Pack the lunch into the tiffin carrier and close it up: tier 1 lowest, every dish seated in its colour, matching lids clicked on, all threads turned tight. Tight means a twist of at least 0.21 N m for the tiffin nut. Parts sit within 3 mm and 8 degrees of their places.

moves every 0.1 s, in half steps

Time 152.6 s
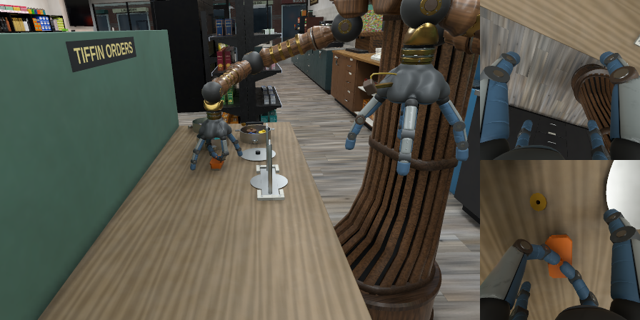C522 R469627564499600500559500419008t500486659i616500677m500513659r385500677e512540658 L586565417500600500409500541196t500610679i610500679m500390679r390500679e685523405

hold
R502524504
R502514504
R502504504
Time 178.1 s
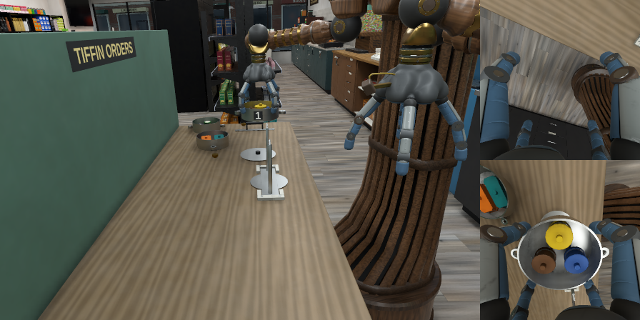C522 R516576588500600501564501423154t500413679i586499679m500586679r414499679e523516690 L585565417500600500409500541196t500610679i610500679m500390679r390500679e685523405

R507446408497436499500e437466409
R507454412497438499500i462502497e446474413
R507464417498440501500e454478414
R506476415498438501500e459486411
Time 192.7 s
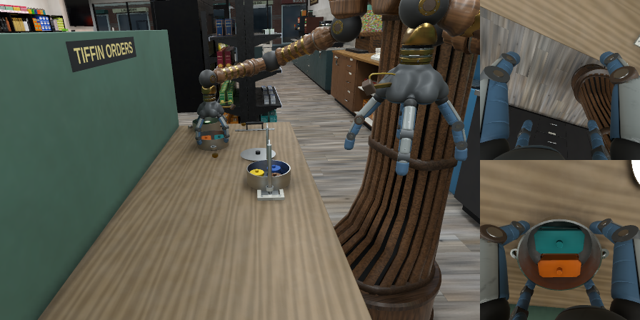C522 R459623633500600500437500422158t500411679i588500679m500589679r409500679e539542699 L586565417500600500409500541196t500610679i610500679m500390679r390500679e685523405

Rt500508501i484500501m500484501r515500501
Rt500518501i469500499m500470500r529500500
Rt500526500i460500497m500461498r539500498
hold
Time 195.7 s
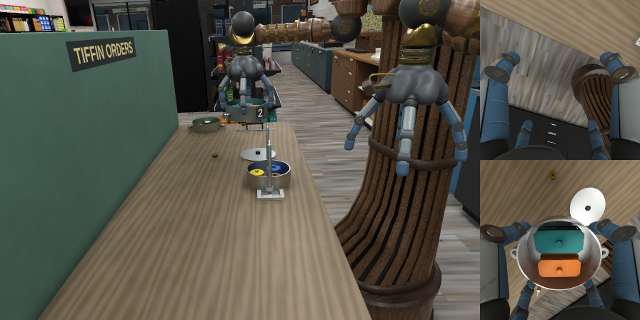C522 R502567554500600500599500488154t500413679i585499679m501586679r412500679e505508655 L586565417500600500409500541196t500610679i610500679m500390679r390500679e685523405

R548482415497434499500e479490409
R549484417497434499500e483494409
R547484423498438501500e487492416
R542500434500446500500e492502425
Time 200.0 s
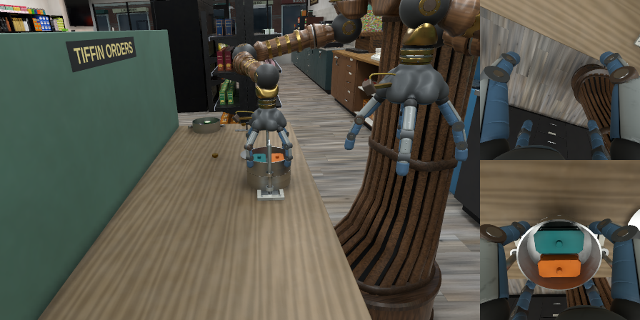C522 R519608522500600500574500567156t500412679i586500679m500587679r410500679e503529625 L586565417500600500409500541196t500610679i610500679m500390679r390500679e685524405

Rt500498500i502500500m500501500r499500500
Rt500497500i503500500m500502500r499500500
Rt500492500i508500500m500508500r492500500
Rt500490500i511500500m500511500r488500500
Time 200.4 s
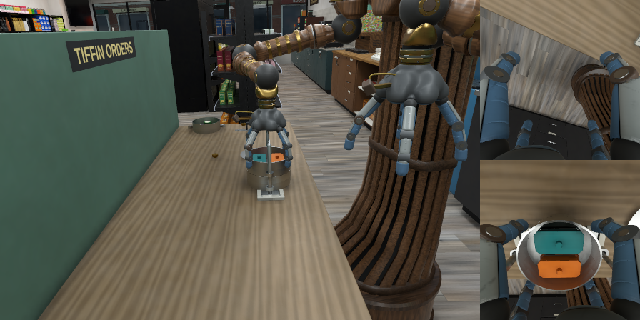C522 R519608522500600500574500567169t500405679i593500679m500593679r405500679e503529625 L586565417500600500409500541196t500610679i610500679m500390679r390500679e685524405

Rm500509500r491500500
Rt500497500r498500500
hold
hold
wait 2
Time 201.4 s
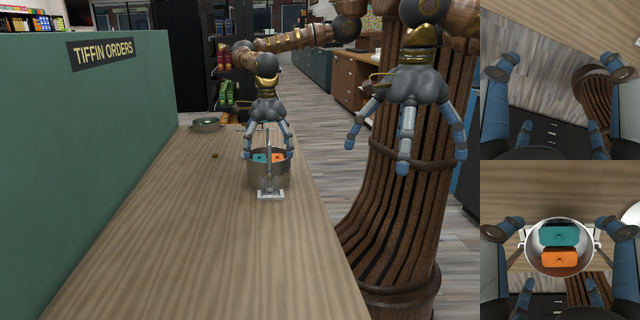C522 R519597522500600500574500567180t500400679i599500679m500600679r400500679e502525625 L586565417500600500409500541196t500610679i610500679m500390679r390500679e685524405

R501390502e492438489
R502382504e492430493
R501390506e495440491
R498408513502502499500e497452499
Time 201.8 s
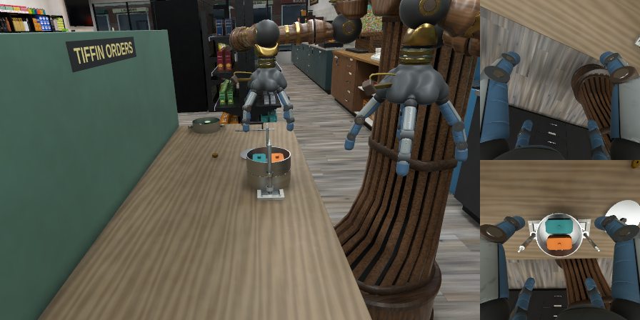C522 R519573523500600500574501567180t500400679i599500679m500600679r400500679e501511625 L586565417500600500409500541196t500610679i610500679m500390679r390500679e685524405

R490426528502508499500e499462519
R482442543500512500500e500472538
R479466559500514500500e503486553
R473484571502516499500e505496565
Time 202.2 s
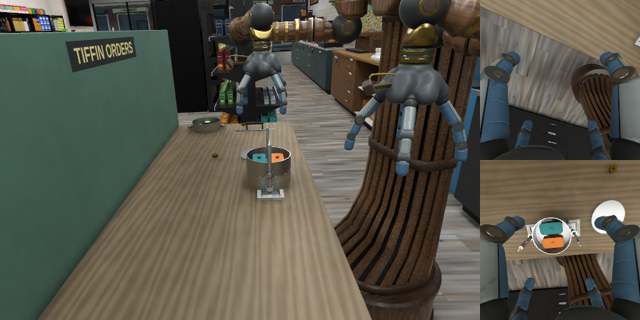C522 R515562533499600500580501560180t500400679i599500679m500600679r400500679e501505634 L586565417500600500409500541196t500610679i610500679m500390679r390500679e685524405

R465502587502520499500e511504585
R460514599500524500500e518514597
R457518610500526500500e526518608
R453520616502528499500e533520607
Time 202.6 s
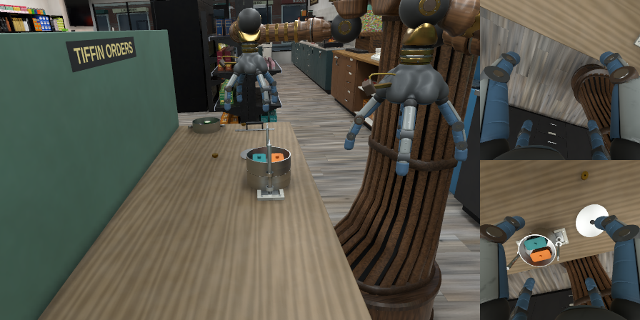C522 R506565555500600500590500544180t500400679i599500679m500600679r400500679e505507656 L585565417500600500409500541196t500610679i610500679m500390679r390500679e685523405

R454522618502528499500e539514606
R454524618500528500500e546518602
R453518616501528502500e550516598
R453520616503528501500e551514586
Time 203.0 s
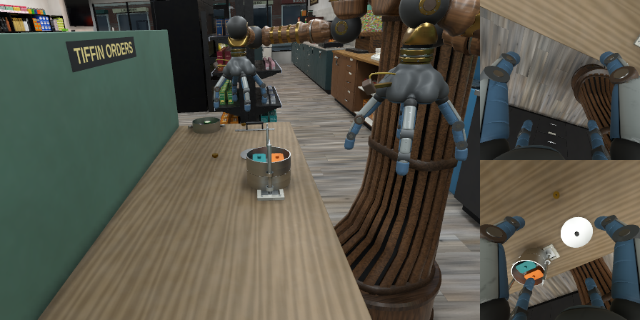C522 R495570581500600499597500523180t500400679i599500679m500600679r400500679e516511680 L586565417500600500409500541196t500610679i610500679m500390679r390500679e685523405

R453522616502528499500e554514584
R451520617500528500500e558512578
R451520617501528502500e559512573
R453520616501530502500e555508561
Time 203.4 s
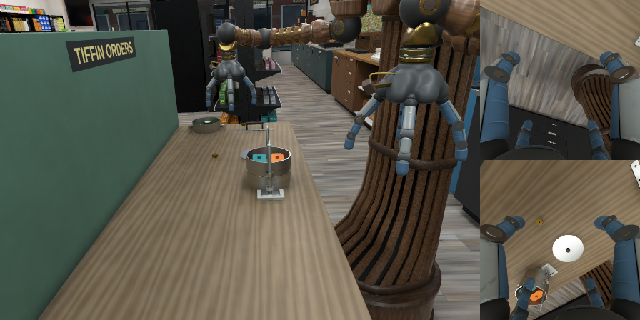C522 R484575606500600499600500501180t500400679i599500679m500600679r400500679e529514698 L586565417500600500409500541196t500610679i610500679m500390679r390500679e685523405

R455522615501530502500e554514555
R453520616503528501500e552510550
R453522616502528499500e548508542
R453522616500528500500e540506533
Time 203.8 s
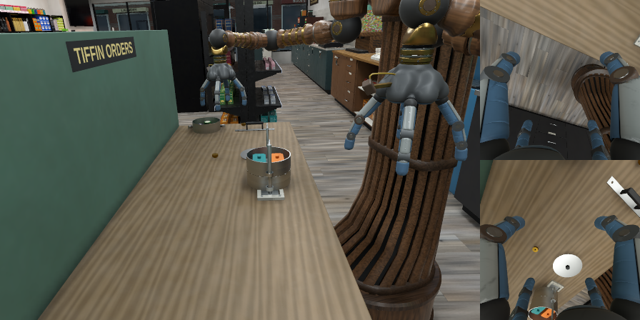C522 R474580631501600499598499479180t500400679i599500679m500600679r400500679e541517709 L586565417500600500409500541196t500610679i610500679m500390679r390500679e685524405

R453520616501528502500e538510529
R453520616502528504500e534506525
R453520616501528502500
R453520616503528501500
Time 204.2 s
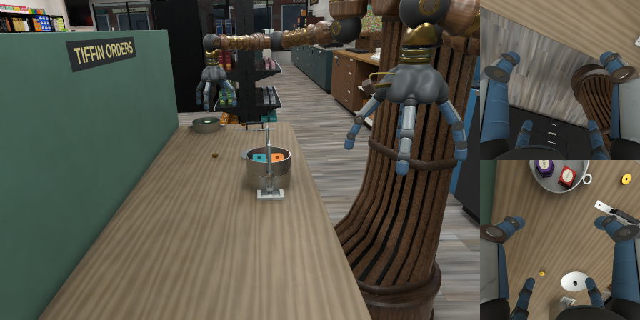C522 R463585657501600499591499459180t500400679i599500679m500600679r400500679e549519715 L586565417500600500409500541196t500610679i610500679m500390679r390500679e685524405

R452520614503528501500e510506506
R452520614501528502500e510502506
R454520613501528502500e503504501
R456520612502528504500e494502497
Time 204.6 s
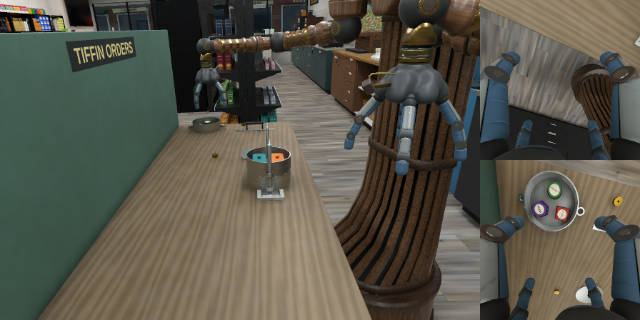C522 R453590682501600499580498440180t500400679i599500679m500600679r400500679e551520716 L585565417500600500409500541196t500610679i610500679m500390679r390500679e685524405

R456518603504526503500
R462514593503524501500
R470510571501518502500
R478506548502512504500
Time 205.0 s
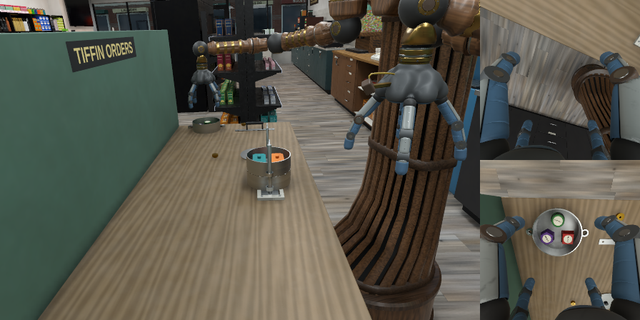C522 R445594701501600499569498428180t500400679i599500679m500600679r400500679e548521714 L585565417500600500409500541196t500610679i610500679m500390679r390500679e685524405

R488502525504506503500
hold
hold
hold
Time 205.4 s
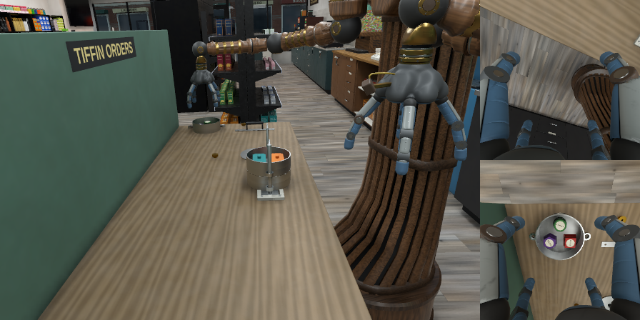C522 R444594703500600500568500427180t500400679i599500679m500600679r400500679e548521714 L585565417500600500409500541196t500610679i610500679m500390679r390500679e685524405

hold
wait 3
R501498497
hold
R503498496
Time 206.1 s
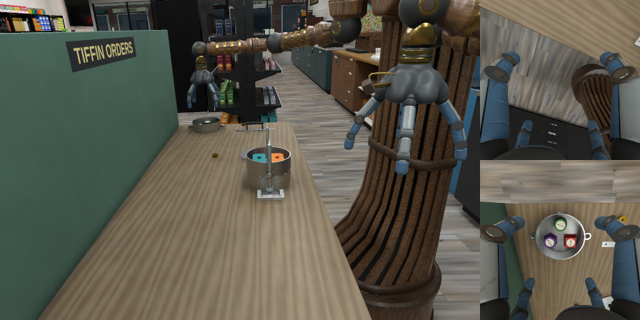C522 R444594703500600500568500427180t500400679i599500679m500600679r400500679e547521713 L585565417500600500409500541196t500610679i610500679m500390679r390500679e685524405

hold
hold
hold
R503524501e495508496
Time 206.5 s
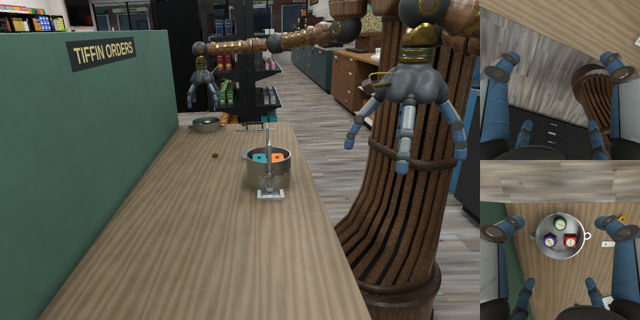C522 R444594703500600500568500427181t500400679i599500679m500600679r400500679e548521714 L586565417500600500409500541196t500610679i610500679m500390679r390500679e685524405

R503556501e498526492
R502582499e495542487
R502594499e493550483
R502586499e496544484
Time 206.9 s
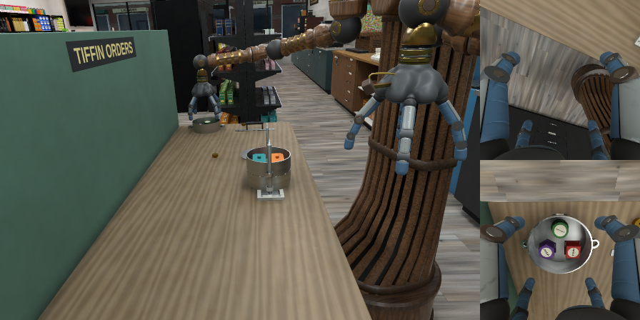C522 R444611703501600500568499427180t500400679i599500679m500600679r400500679e547529711 L585565417500600500409500541196t500610679i610500679m500390679r390500679e685524405

R502566499e495532487
R503544501501502502500e497522490
R504528498
hold
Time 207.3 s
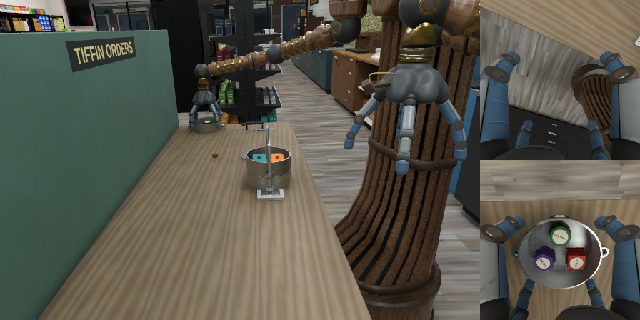C522 R444623702500600500568500426180t500400679i599500679m500600679r400500679e547535709 L586565417500600500409500541196t500610679i610500679m500390679r390500679e685524405

R503502501
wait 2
Rt500503500i497500500m500498500r502500500
Rt500505500i495500500m500496500r504500500
Rt500505500
Ri495500500m500496500r504500500
Rt500502500i495500500m500496500r504500500
Ri495500500m500496500r504500500
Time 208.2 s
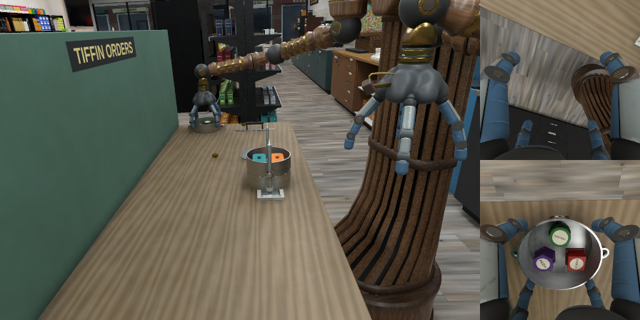C522 R444623703500600500568500426167t500407679i591500679m500593679r407500679e547535709 L585565417500600500409500541196t500610679i610500679m500390679r390500679e685524405

Rt500502500i495500500m500496500r504500500
Rt500503500i495500500m500496500r504500500
Rt500503500i495500500m500496500r504500500
Rt500503500i499500500m500496500r504500500
Rt500503500m500496500r499500500
Rt500503500m500495500r499500500
Rt500501500m500501500
Rt500508501i485500501m500487501r514500501
Rt500518500i471500500m500473500r528500500
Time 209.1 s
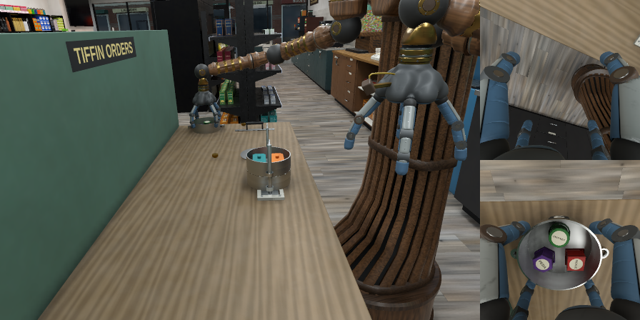C522 R444623703500600500568500426155t500412679i586500679m500587679r412500679e547535709 L585565417500600500409500541196t500610679i610500679m500390679r390500679e685524405

Rt500526499i461500497m500461497r539500498
hold
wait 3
R502478499
R503456496
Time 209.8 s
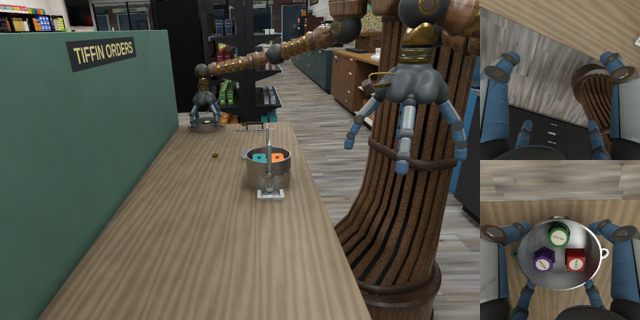C522 R444622702500600500568500426153t500413679i585500679m500586679r412500679e547534710 L585565417500600500409500541196t500610679i610500679m500390679r390500679e685524405

R509438486500504500500
R514432472498506501500
R522440452498510501500e508476514
R529454435500516500500e508482511
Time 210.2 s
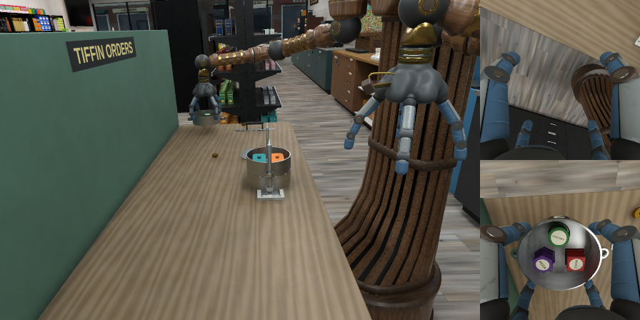C522 R446610698499600500565500424153t500413679i585500679m500586679r412500679e550529713 L585565417500600500409500541196t500610679i610500679m500390679r390500679e685524405

R537462412499522498500e508494507
R544464397497524499500e507500505
R550464389499526498500e503502501
R549462388499528498500e493502495
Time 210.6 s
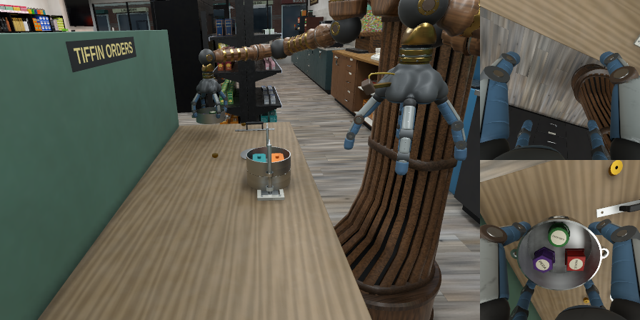C522 R454602679499600501551501414153t500413679i585500679m500586679r412500679e552529715 L585565417500600500409500541196t500610679i610500679m500390679r390500679e685524405

R548462386497528499500e485502490
R548464386497528499500e482502487
R549464385496526497500e474502482
R549464385496526497500e469506476
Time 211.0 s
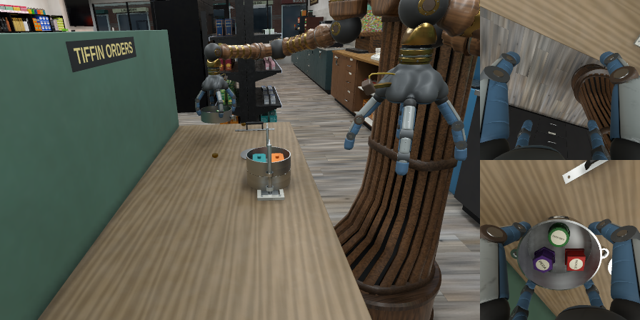C522 R465594651499600501529501404153t500413679i585500679m500586679r412500679e550529713 L585565417500600500409500541196t500610679i610500679m500390679r390500679e685524405

R549462385499528498500e461504469
R549462388499528498500e457502466
R548464386497526499500e451498460
R549464385497526499500e447490456
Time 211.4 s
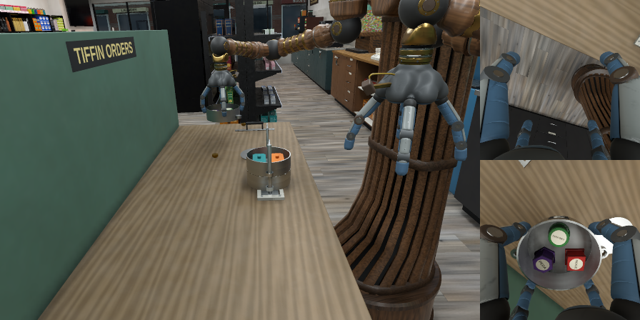C522 R476587626499600501508501400153t500413679i585500679m500586679r412500679e541529707 L585565417500600500409500541196t500610679i610500679m500390679r390500679e685524405

R550462387499526498500e442462456
R549462388499526498500e439458449
R549462388497528499500e438472440
R549464388497528499500e438486431
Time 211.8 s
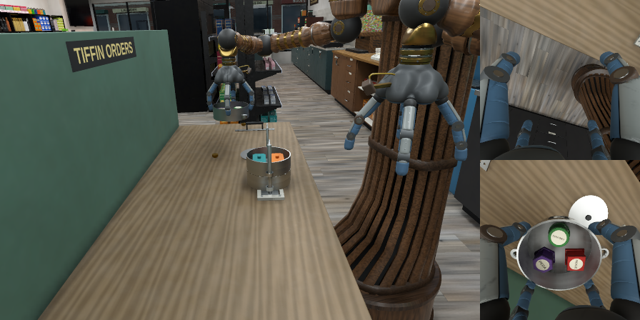C522 R486579602499600501486501401153t500413679i585500679m500586679r412500679e528522696 L586565417500600500409500541196t500610679i610500679m500390679r390500679e685524405

R549462388499526498500e437490420
R549462388499526498500e438488415
R549462388497526499500e442484409
R548464390497526499500e446478404
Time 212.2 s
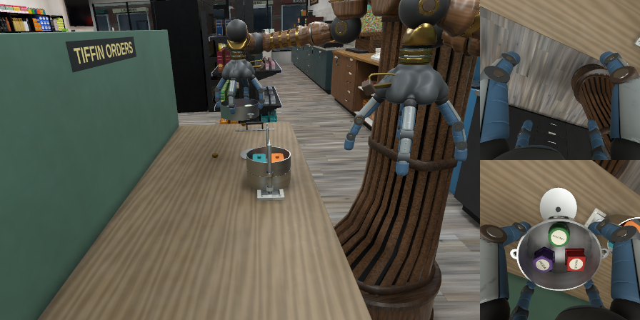C522 R496571577499600501466501406153t500413679i585500679m500586679r412500679e515518677 L585565417500600500409500541196t500610679i610500679m500390679r390500679e685524405

R546466396497526499500e452442410
R545472398498526501500e457442407
R547476398500526500500m499463497r538501498e462468400
R547482393499526498500e467486393
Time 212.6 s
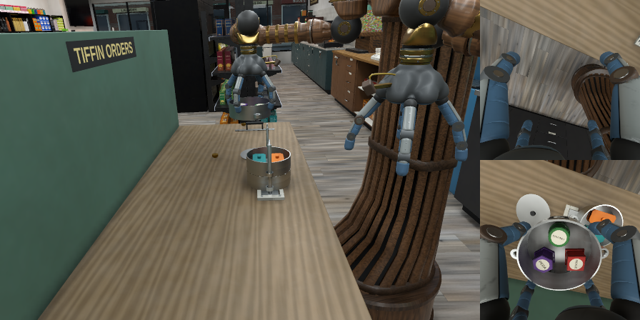C522 R507566553499600501447501415153t500413679i585500679m500586679r412500679e505509655 L586565417500600500409500541196t500610679i610500679m500390679r390500679e685524405

R545486394497526499500e475488393
R545488401498524501500e482492394
R539498416498520501500e488498411
R533512430497516499500e494508426
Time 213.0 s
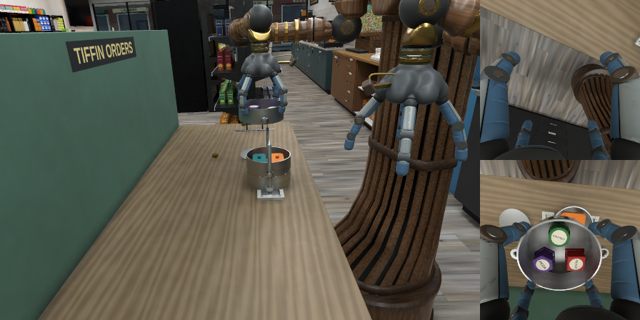C522 R516564531499600502432501427153t500413679i585500679m500586679r412500679e501506632 L586565416500600500409500541196t500610679i610500679m500390679r390500679e685523405

R525520446497514499500e498512437
R519518460498510501500e500512453
R510510481498506501500e500506475
hold
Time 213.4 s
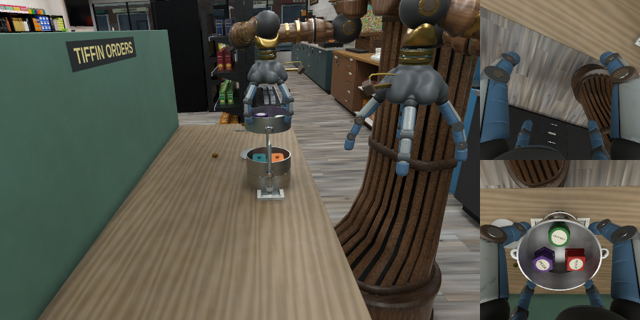C522 R520569521500600501426501433153t500413679i585500679m500586679r412500679e501508622 L586565417500600500409500541196t500610679i610500679m500390679r390500679e685524405

R502494504
hold
hold
hold
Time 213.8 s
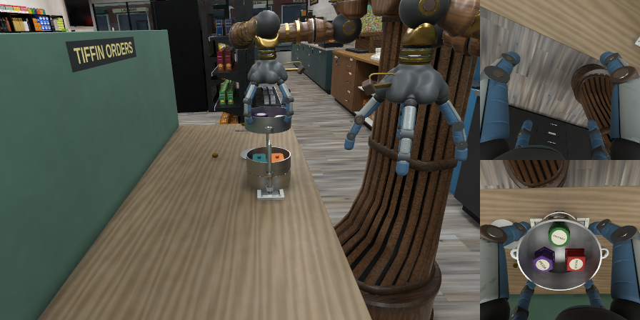C522 R520569521500600501426500432153t500413679i585500679m500586679r412500679e501508623 L586565417500600500409500541196t500610679i610500679m500390679r390500679e685524405

hold
R502496504
R501496506
hold
hold
